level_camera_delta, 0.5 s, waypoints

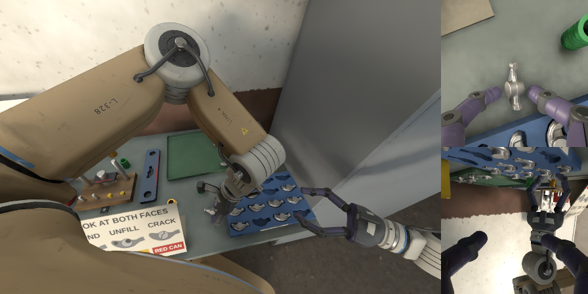R 213 399 171, -86 17 49, -50 0 -87, 60, tips 0 -39 146, 0 38 147. L -19 508 196, -31 95 4, 13 0 99, 28, tips 0 22 146, 0 -22 147. Base. Head 25 47. Camera 1347, 0 73 68, 100 0 0

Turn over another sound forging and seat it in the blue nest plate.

R500500500500500500499t500500500i500501500 L499502500500500500473t500490500i500506500 B500500500 E499500
